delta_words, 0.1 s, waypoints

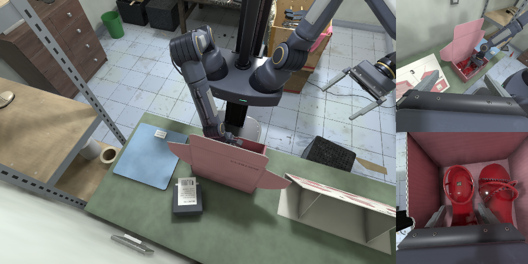R 120 897 411, 40 91 -10, -35 6 -93, 78. L 413 513 409, -73 61 -30, -43 -7 90, 110. Base. Camera 933, -4 85 52, 100 5 0

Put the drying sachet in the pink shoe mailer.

R left 12 up 30 away 3 tipaway 0 L right 0 tipaway 0 B500500500
